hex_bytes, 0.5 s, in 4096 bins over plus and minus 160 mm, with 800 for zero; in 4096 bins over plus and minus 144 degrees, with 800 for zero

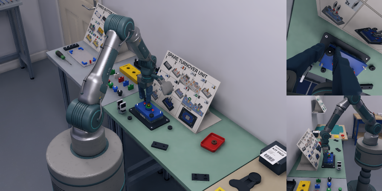R -4 1291 1763, -1 100 0, 74 0 -67, 28. Base. Camera 2218, -1 58 81, 100 2 0

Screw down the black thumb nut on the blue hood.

7E67E97FC7FB8018ABFE8800800800
